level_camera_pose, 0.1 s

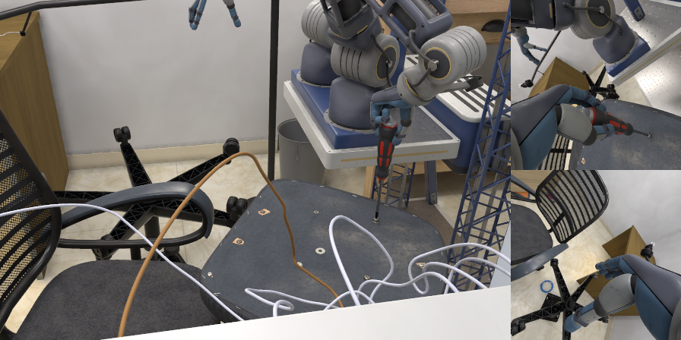R -89 337 1220, 0 100 0, -98 0 -18, 81, tips 13 -10 103, 18 89 104, 3 90 105, -11 90 102. L 243 435 856, -2 100 4, 50 4 -87, 21, tips 14 -20 104, 21 -52 105, 7 -55 105, -8 -36 47. Camera 1289, 0 51 86, 100 -1 0
R478584555500600500402500482081t500500500i500500500m500500500r500500500 L561609464498600504550504413021t500500500i500500500m500500500r500500500

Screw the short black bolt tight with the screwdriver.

L560609464496600502585505448005t500478493i499502499m498517492
